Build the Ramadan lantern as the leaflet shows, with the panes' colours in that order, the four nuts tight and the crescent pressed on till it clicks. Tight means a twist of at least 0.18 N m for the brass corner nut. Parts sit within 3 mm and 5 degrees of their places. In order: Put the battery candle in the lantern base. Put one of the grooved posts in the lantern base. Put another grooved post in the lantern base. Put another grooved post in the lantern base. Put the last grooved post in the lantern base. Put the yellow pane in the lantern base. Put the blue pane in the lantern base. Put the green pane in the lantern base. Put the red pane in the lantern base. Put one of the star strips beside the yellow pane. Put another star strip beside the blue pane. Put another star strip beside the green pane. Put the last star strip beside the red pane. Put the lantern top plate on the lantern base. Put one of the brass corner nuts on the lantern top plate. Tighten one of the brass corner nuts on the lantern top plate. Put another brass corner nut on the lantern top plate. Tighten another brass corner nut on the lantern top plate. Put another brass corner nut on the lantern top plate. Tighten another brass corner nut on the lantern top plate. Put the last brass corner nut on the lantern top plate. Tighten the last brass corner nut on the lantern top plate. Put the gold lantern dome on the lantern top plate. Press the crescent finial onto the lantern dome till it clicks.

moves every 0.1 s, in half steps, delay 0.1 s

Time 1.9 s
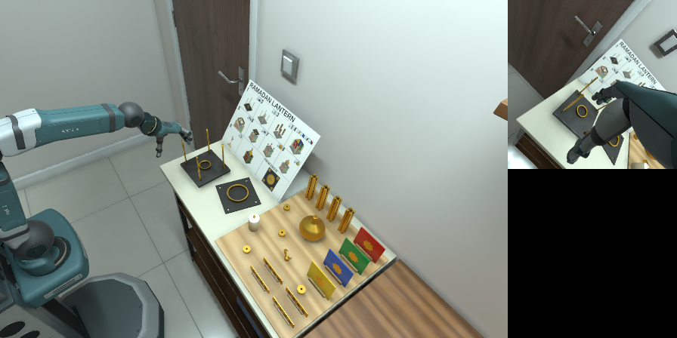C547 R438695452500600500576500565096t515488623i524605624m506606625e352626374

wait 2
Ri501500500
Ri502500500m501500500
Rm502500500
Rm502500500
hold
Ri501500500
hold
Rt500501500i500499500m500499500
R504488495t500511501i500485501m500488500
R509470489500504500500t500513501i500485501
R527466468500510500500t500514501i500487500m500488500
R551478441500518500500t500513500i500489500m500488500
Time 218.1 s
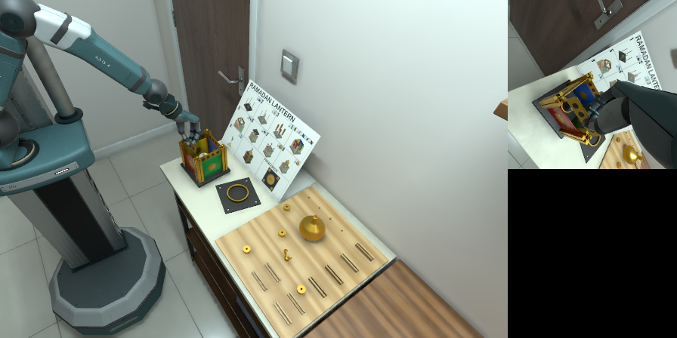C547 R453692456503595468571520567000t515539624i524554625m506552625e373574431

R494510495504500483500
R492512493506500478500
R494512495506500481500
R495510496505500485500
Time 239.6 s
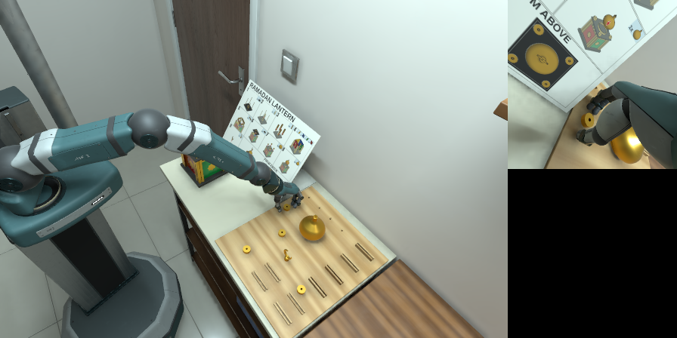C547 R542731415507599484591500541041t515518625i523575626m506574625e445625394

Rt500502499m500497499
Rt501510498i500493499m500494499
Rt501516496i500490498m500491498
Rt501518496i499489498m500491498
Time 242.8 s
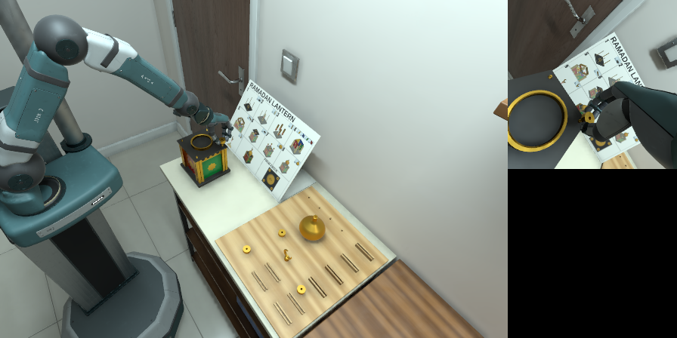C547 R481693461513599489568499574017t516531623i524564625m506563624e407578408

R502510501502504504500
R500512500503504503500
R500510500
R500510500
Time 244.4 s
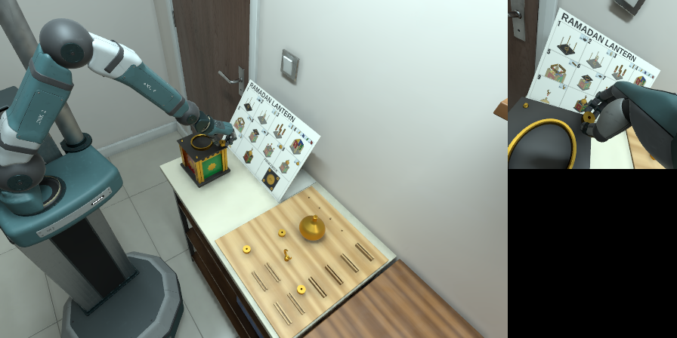C547 R481696461494597523597500526017t515531623i524564625m506562624e409579407

R501504493523528504500
R501504496513514503500
hold
hold
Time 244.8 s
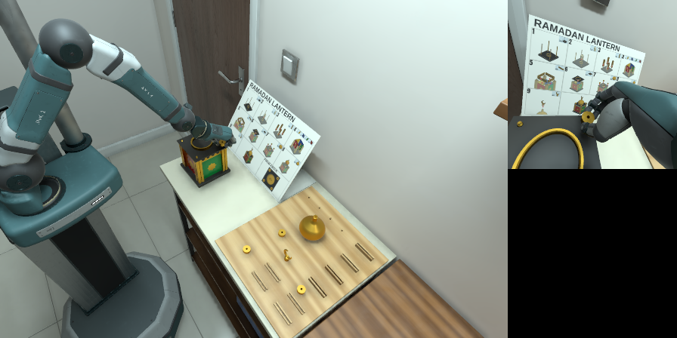C547 R481696461497593537600500510017t515531623i524564625m506562624e409579407

Rt502513496i498492497m500496499
R501500498t500504499i499497499m500499500
R501498498t500499500i500501500m500501500
R500496500t500497500i500503500m500503500
R498492499t500496500i500505500m500505500
R498486499t500483500i500517500m500517501
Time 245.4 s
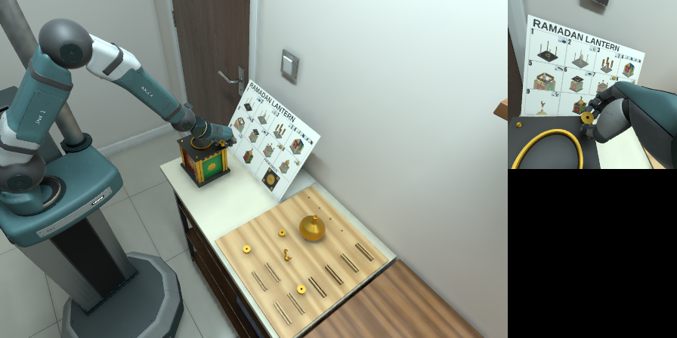C547 R481696461497593537600500509022t515528623i524566625m506564624e409579406

R500482500t500472501i500527500m500528501
R500480500m500524501
R498480499490492502500m500515500
R497480497478482507500
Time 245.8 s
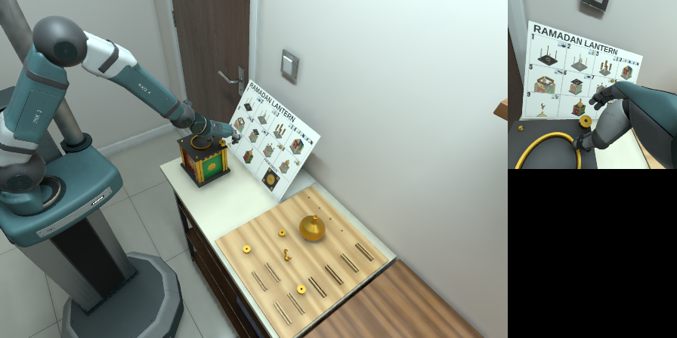C547 R481693460496593537600500510074t515502625i524592625m506591626e407577405

R497484497464468511500
R496488499456456515500
R494490498455448519500
R495486496455446522500
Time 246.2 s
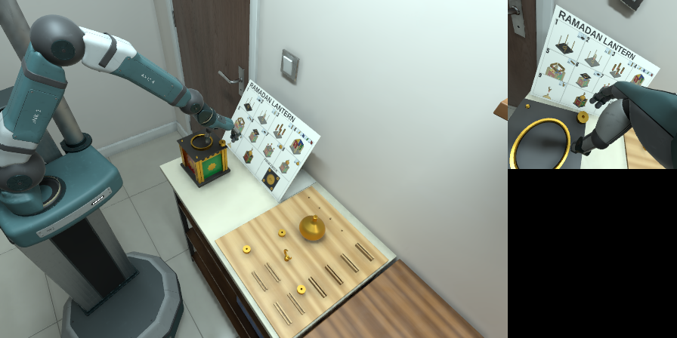C547 R480690459483598509594514533079t515500624i524594625m506594625e407577405

R494486495459446523500
R493486496462444525500
R491488495465442528500
R491488495470442529500
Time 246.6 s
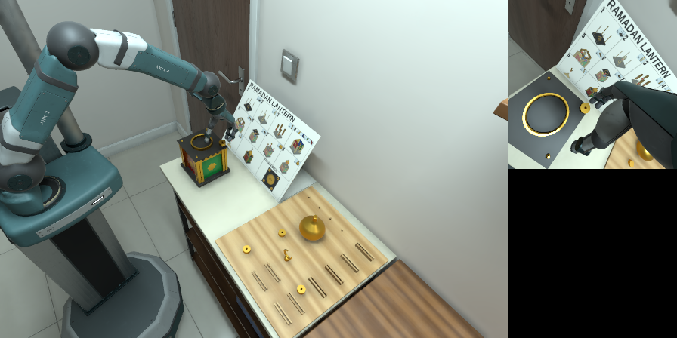C547 R478687456470591472571541558079t515500624i524594625m506594625e411581409

R493490496476452524500
R494492498484464518500
R497496497492480512500
hold
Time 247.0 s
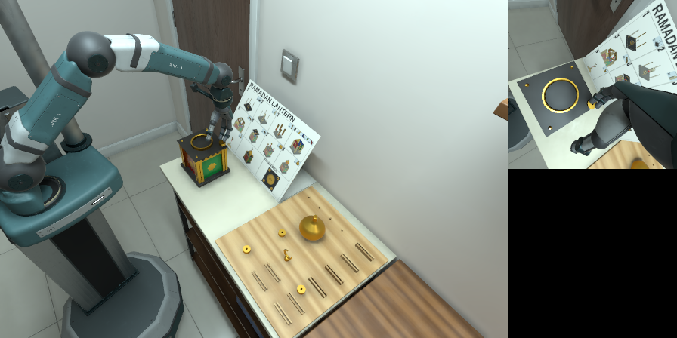C547 R477684455470581449543559569079t515500624i524594625m506594625e416588414

hold
hold
R500514497
R500526497500504500500
R496522502500524500500
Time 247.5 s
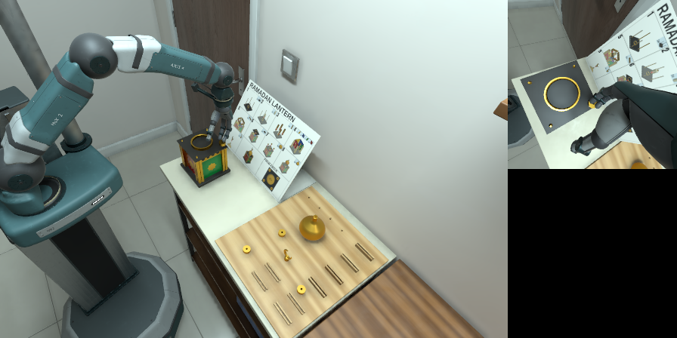C547 R477685455469580449541560569079t515500624i524594625m506594625e417590414

R490516505499550502500
R488514508500582503500i500505500
R485512514500604503500i500507500m501503501
R487512518499616504500i501509500m501504501
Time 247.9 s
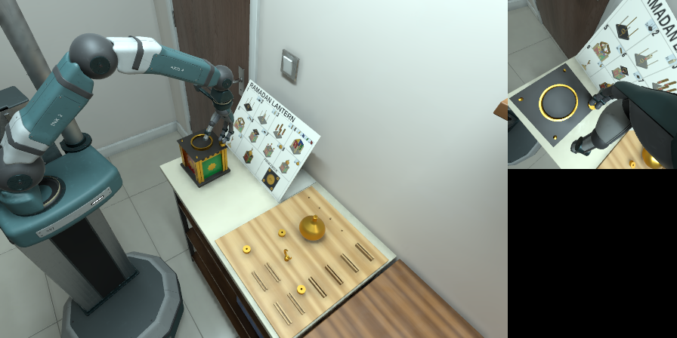C547 R476687457456581462561559553075t515500624i523588626m506591625e417589414

R491512519499618504500i501511499m501505501
R496512520499618504500i501512499
R499512523499618504500i501513498m500506501
R504512522499618504500i501514498
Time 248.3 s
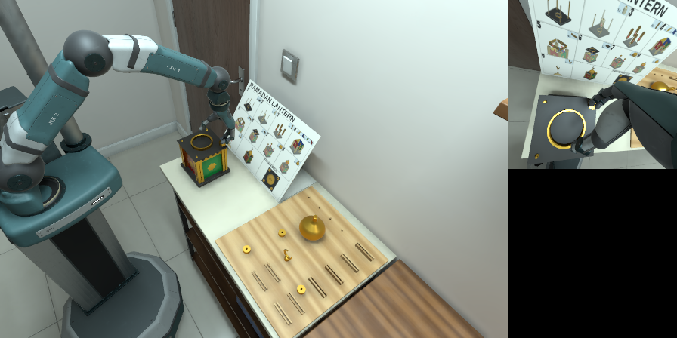C547 R474687462442581507580559492075t515500624i523588626m507591625e415587413

R510514519499618504500i501514497m500506500
R514514517499616504500i501515497m501506500
R517514514500616503500m501507500
R519514509500616503500i502516497
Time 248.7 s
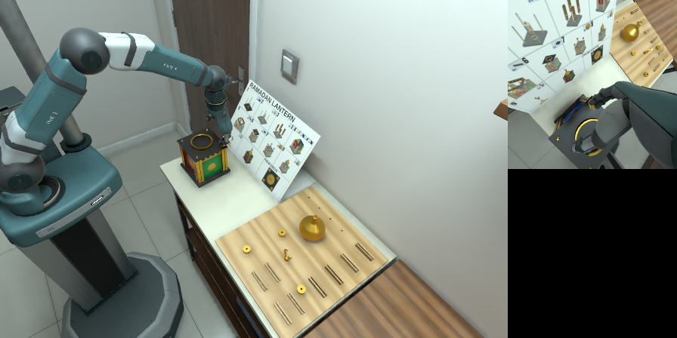C547 R477686468465580549548560436077t515500624i523590626m506592625e414586414

R522516506500618503500
R524516500500618503500i502516497
R522516496499616502500i502517496m500506501
R517516493500596500500
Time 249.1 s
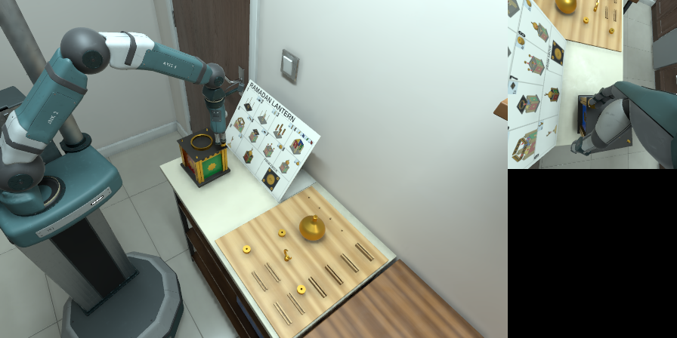C547 R483686470510580560487560421078t515500624i524591626m507594625e414587415

R512514492500572500500i501518496m500506501
R505500494500540500500
R501486498500512500500
R497486503501480498500
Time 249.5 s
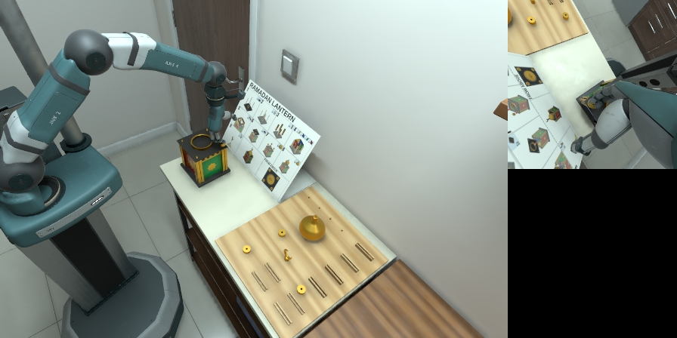C547 R486686468538580546449560438081t515500624i524596625m507596626e414588416

R493492505501452498500m500498499
R485498505501422498500i500490502m500495499
R482500506501400498500i499486503
R477500502500388500500i499488503
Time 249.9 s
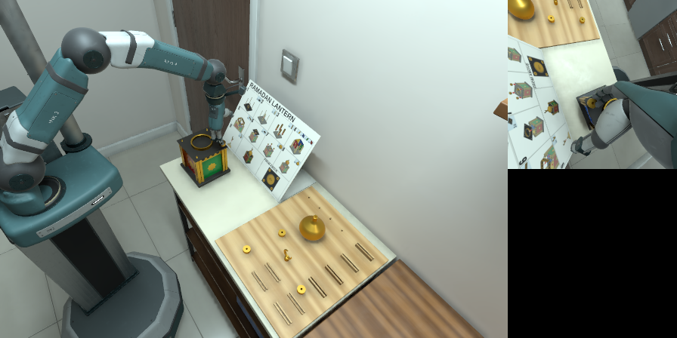C547 R485684469523580556470560426087t515500624i525606622m507597625e413587415

R477500499500384500500
R477500493500384500500
R479500490500386500500i500499500
R481500486500384500500
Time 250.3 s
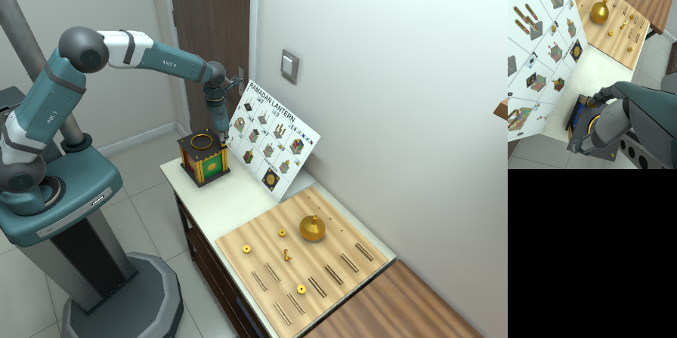C547 R478684469476580555532560427080t515500624i524594625m507594625e413586413

R485500484500386500500
R489502480500386500500
R493502478500384500500
R497500476500384500500
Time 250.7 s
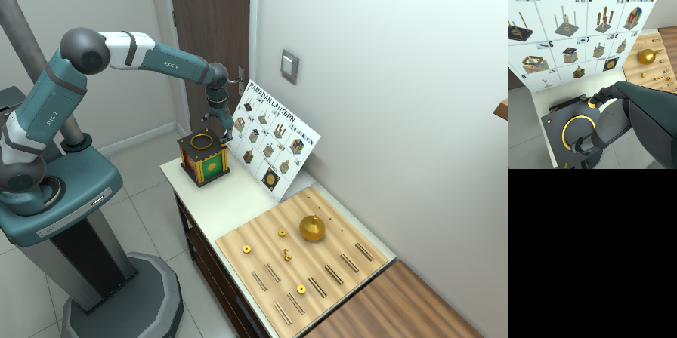C547 R474684464443580520575560473080t515499624i524594625m507594625e414586413

R501500477500384500500
R507502477500382500500
R513500479500382500500
R516500482500382500500
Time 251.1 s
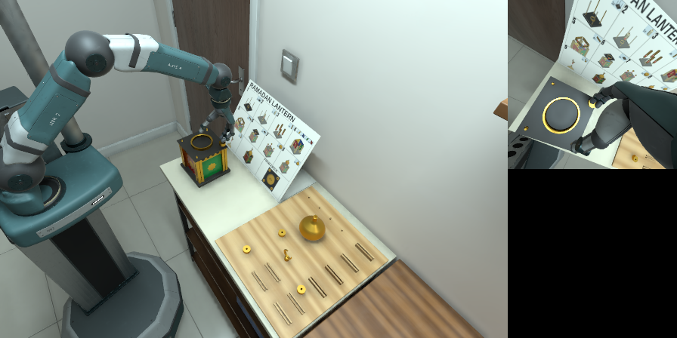C547 R474685458447580472571560537080t515500624i524594625m507594625e416588413

R517500486500382500500
R519502490500380500500
R524500494500380500500
R524500500500380500500
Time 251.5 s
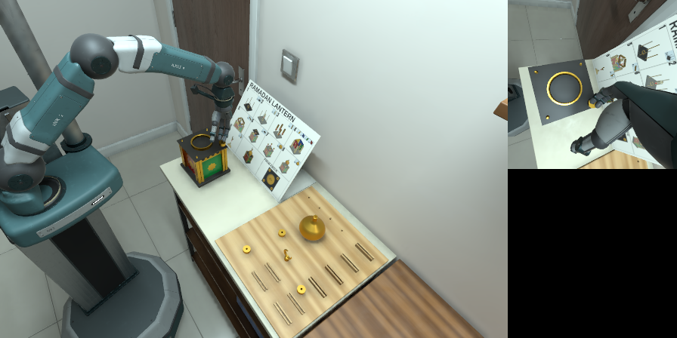C547 R479685454485580442520560577080t515500624i524594625m507594625e417590415

R523502504500378500500
R521502510500378500500
R519500514500380500500
R514500517500380500500
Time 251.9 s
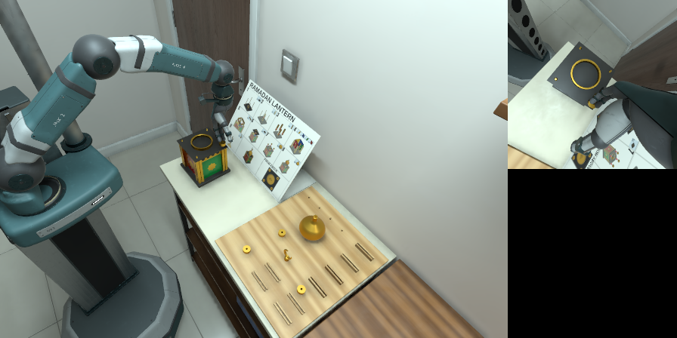C547 R486685455534580451455560566080t515500624i524594625m507594625e417591416

R511500520500380500500
R507500522500380500500
R503500521500384500500
R500500518500404500500
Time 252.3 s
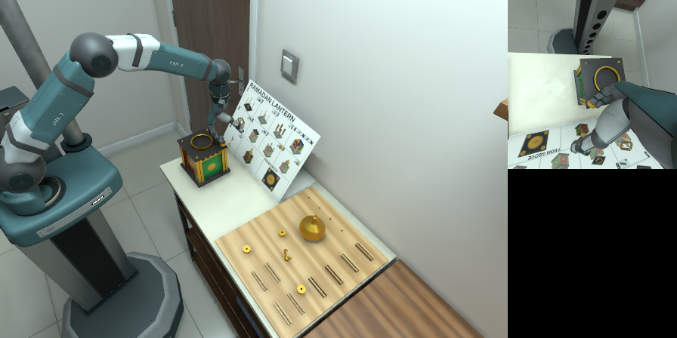C547 R489685460560580493421560510080t515500624i524594625m507594625e416590417

R497502513500430500500
R496512507500462500500
R497522503
R500518500500498500500
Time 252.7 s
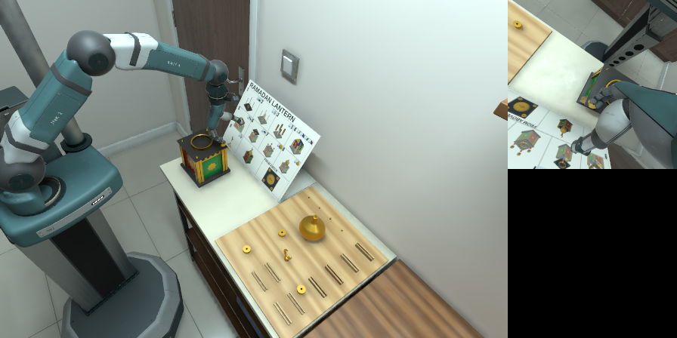C547 R489686465555580524427560469080t515500624i524594625m507594625e415589417

hold
Ri500505500
Ri500506500m500503501
R504512501501504498500i501507500
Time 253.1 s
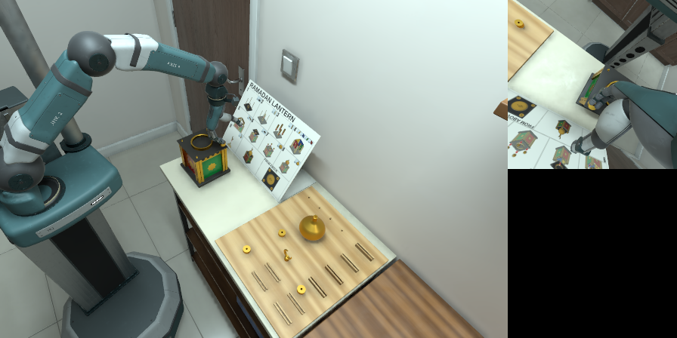C547 R488687464554580524427559467076t515500624i523590625m507592625e415590417

R507514498501524498500i501508500m500504501
R507514492503550497500i501509499
R506514487503582497500
R504516480501606498500i501511498m500504500
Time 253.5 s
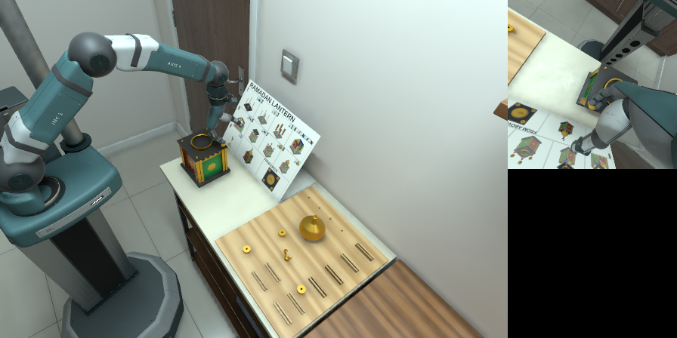C547 R489687463558580515422560479077t515499624i523589626m507592625e416590417

R500516476501618498500
R497514476501622498500i501512498m499505500
R490514478501624498500i501513498
R486516480501624498500i502514498m500505501
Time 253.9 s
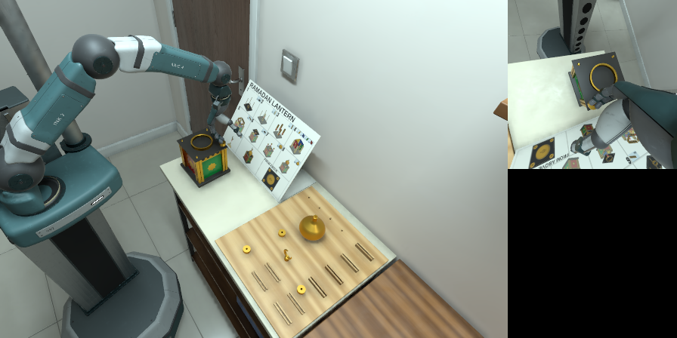C547 R488687458552580470430560539077t515499624i523590626m506593625e417592417

R482516484500624500500
R481516489500624500500i502515497m500505501
R478516494500624500500
R477516499500622500500i502515497
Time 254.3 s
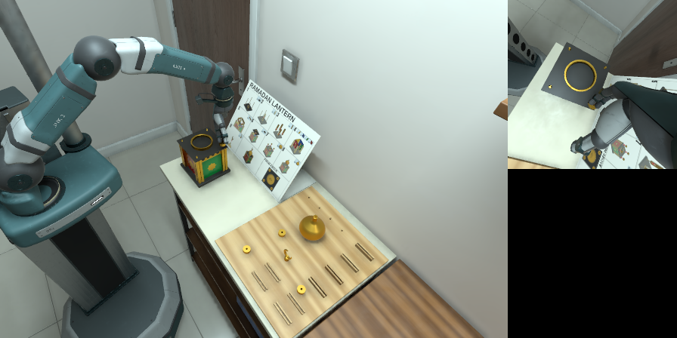C547 R483686454512580441485560578078t515499624i523591626m506594625e418592416

R479516503500622503500i502516497
R479516509500622503500
R481516513499622504500i502517496
R486516517499620504500
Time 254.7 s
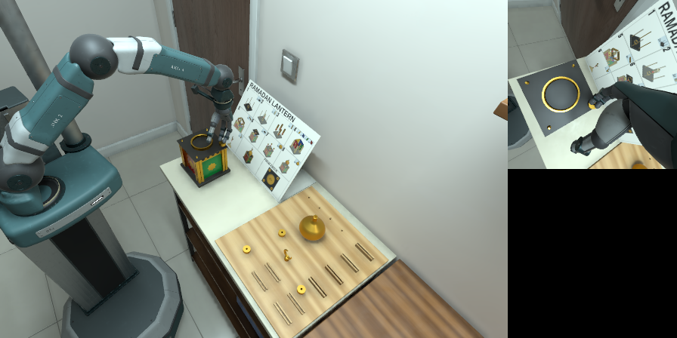C547 R476687455465581453549559564078t515499624i524591626m507593625e417590414

R490516521499620504500i502517496
R494516522499620504500i502517496
R499516523499618504500m500506500
R503516521499618504500i502518496
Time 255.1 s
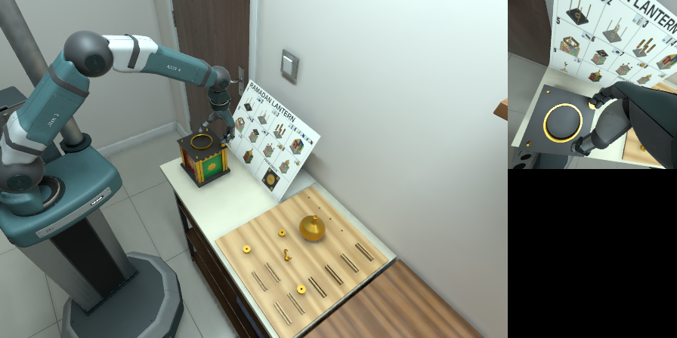C547 R473687461442581495581559508078t515499624i524592625m506593626e416588413

R509516521499618504500
R513516519499618504500
R515518516499618504500
R518518513499618504500
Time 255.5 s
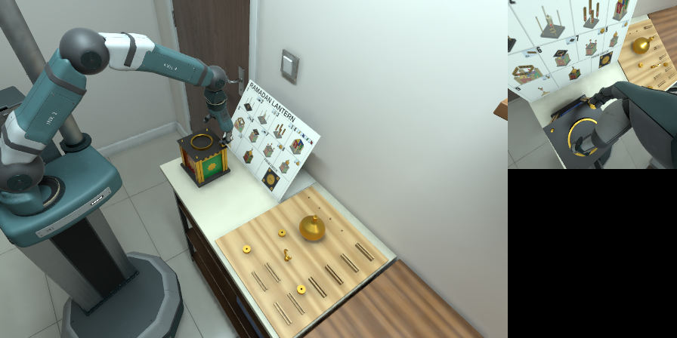C547 R475686467456580541561560448079t515499624i524593625m506594625e414586413

R522518508499618504500
R523518504500618503500i502518496
R523518498500618503500
R521518494500614503500i503518496
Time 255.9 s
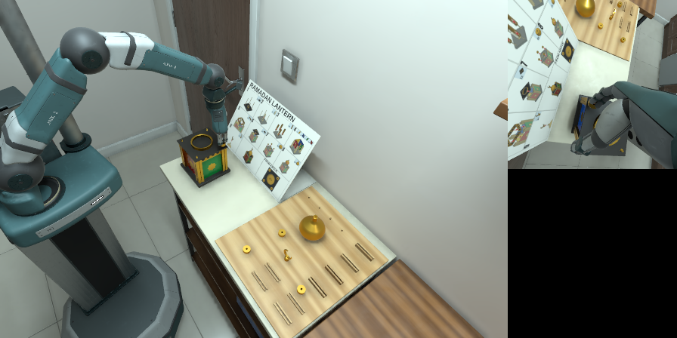C547 R481686470499580561503561420080t515499624i524593625m506595625e414587415

R517520493499596502500m500504500
R511516494500570500500
R507502495500540500500m499503500
R503488497500514500500i502518495
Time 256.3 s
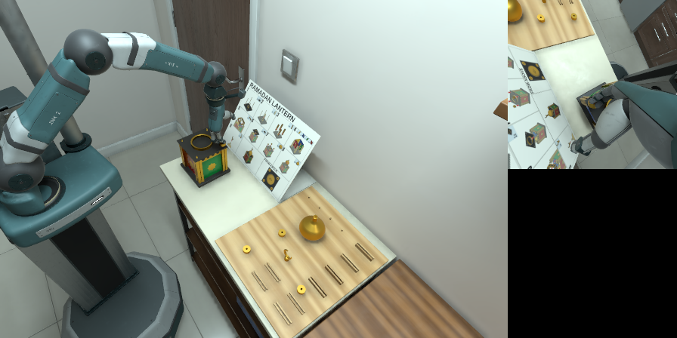C547 R486686468535580549453560435080t515500624i524594626m507596625e414588416

R497488500501482498500m500499500
R492494503501454498500i500504498m500497500
R485498505501422498500i498488503m501496500
R482500506500400500500i498485504
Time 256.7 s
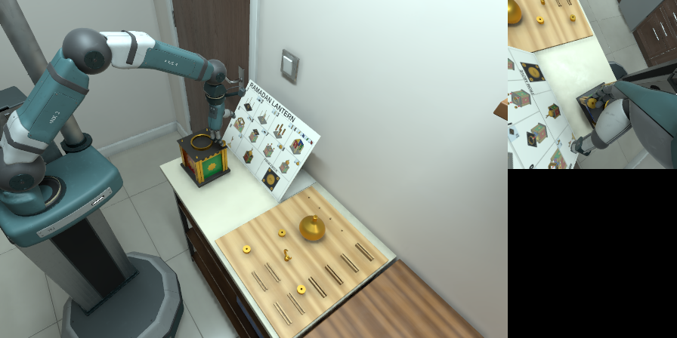C547 R486684469531580552459560431089t515500624i526610621m506597625e414587415

R477502502500388500500i498488503
R477500499500386500500i499494501
R478500494500384500500
R479500490500384500500
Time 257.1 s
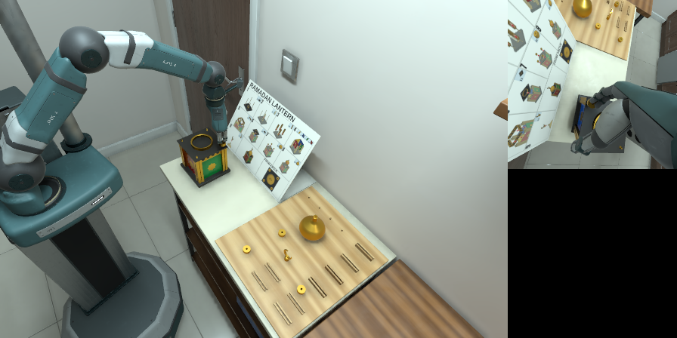C547 R480684469488580559517560422080t515500624i524595625m507594625e413586414

R481502486500386500500
R483502483500386500500
R489500480500384500500
R493500478500384500500
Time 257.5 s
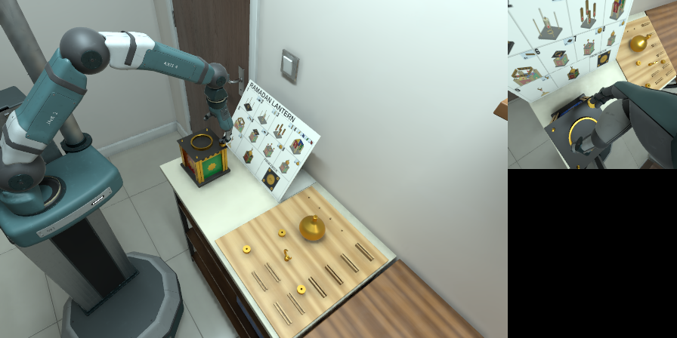C547 R474685466449580532568560458080t515499624i524594625m507594625e414586413

R498502477500384500500
R502502476500384500500
R507500477500384500500
R510500479500382500500
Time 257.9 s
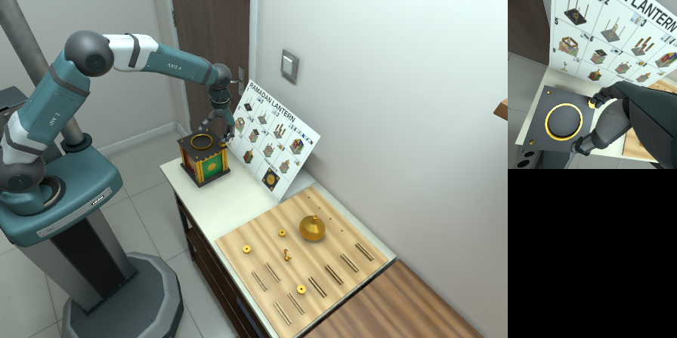C547 R474685459442580484577560522080t515500624i524594625m507594625e416588413

R514502483500380500500
R517502486500382500500
R522500490500382500500
R522500493500380500500
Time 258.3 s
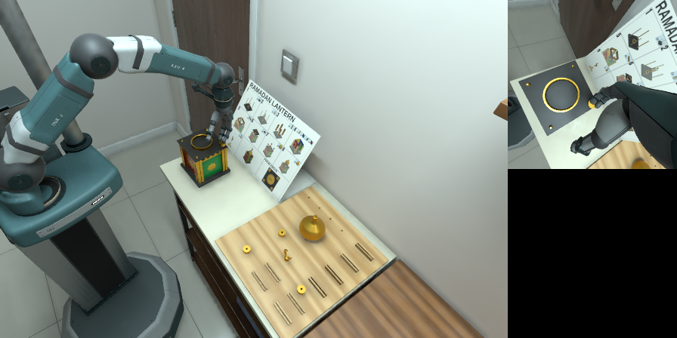C547 R478685454473580446536560571080t515500624i524594625m507594625e417590415

R523500498500380500500
R523500504500380500500
R522500511500378500500
R519500514500378500500
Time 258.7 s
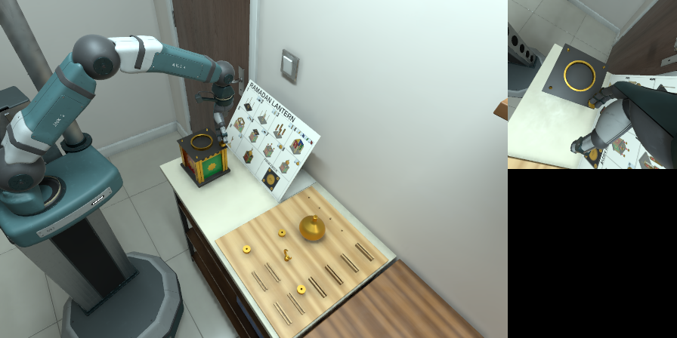C547 R484685454523580444470560574080t515500624i524594625m507594625e418591416

R514500517500380500500
R511500520500380500500
R507502522500380500500
R503502521500384500500
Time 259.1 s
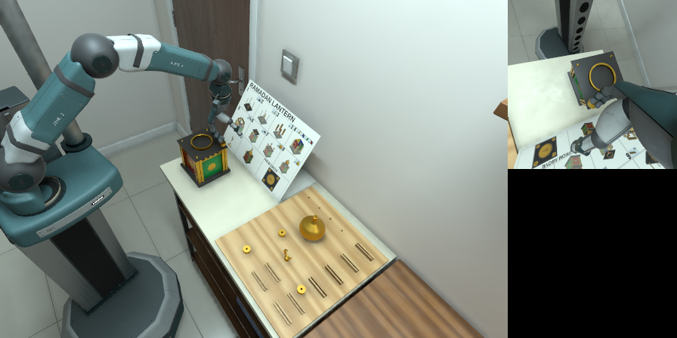C547 R489685459557580480425560526080t515500624i524594625m507594625e416591417

R500500518500404500500
R497500513500430500500
R496512507500462500500
R499522504500486500500
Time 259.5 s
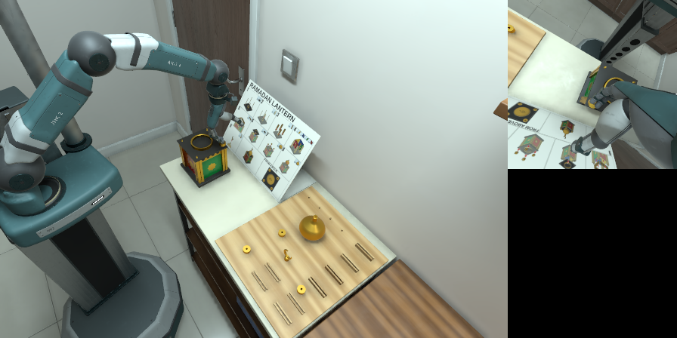C547 R489685464557580521425560473080t515500624i524594625m507594625e415589417

R500518500
hold
Ri501505500m499503500
R506512502
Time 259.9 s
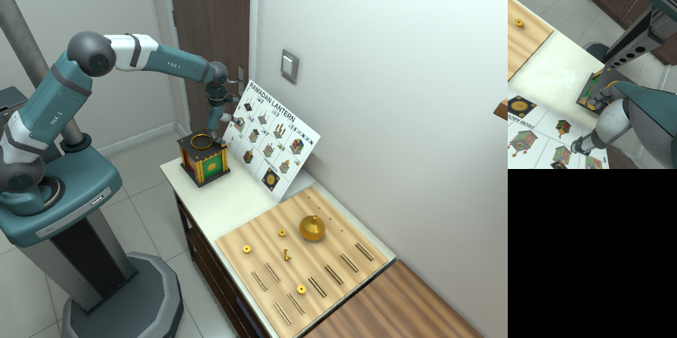C547 R488687464554580524427560467076t515500624i523590625m507591625e416590417

R504512501501504498500i501507500
R507514498503524497500m500504500
R507514492503550497500i501508499
R507514485501582498500i501509499m500504500
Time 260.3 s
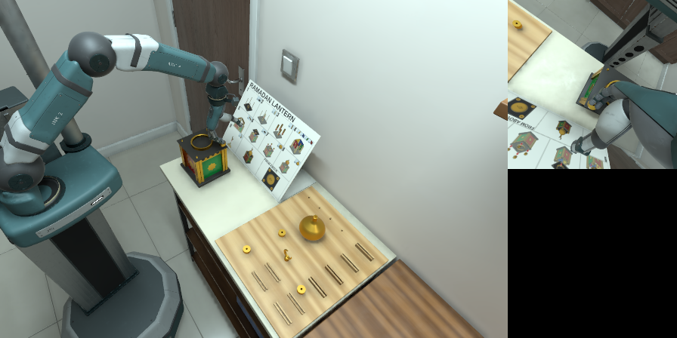C547 R489687464556580521425559471077t515499624i523590626m506593625e416590417

R504516480501606498500i501510499
R500516476501618498500i501511499m500504501
R494516476501622498500i502512498
R490516478501624498500i502513498
